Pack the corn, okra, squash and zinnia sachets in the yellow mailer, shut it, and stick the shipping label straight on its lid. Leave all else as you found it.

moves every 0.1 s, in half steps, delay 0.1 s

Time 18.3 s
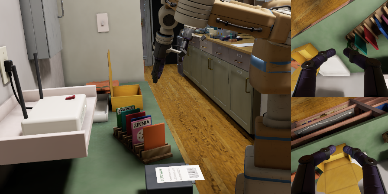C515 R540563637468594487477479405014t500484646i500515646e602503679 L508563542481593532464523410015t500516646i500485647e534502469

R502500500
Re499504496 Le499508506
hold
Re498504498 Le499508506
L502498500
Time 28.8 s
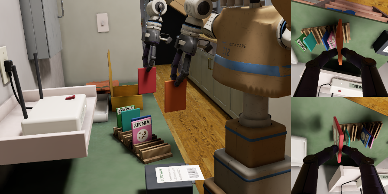C515 R499558562479595478538487408003t500490647i500511647e519483631 L522558501469595504531514406004t500511647i500491648e582484461

hold
hold
hold
B500498500
B500491497
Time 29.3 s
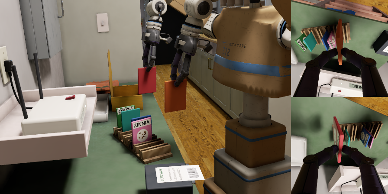C515 R499558562479595478538487408003t500490647i500511647e519483631 L522558501469595504531514406004t500511647i500491648e582484461

B499481492
B498470488
B497460484
B497453481
R504498503 B496445478
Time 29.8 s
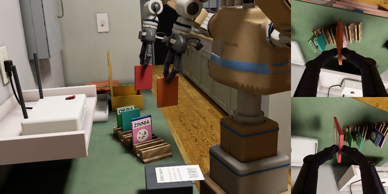C515 R495558580478595479534487407003t500490647i500511647e518483645 L515558518470595505527514405004t500511647i500491648e575484474

B495440476
B495434473
B495433473
B495432473
B494431472
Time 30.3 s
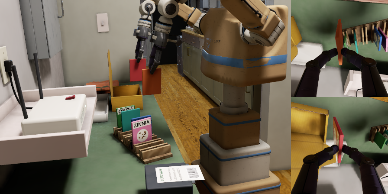C515 R488558624476595481525487404003t500490647i500511647e517483685 L502558560470595508518514403004t500511647i500491648e558484509

B495434473
B495437475
B495441477
B496450480
B497458482
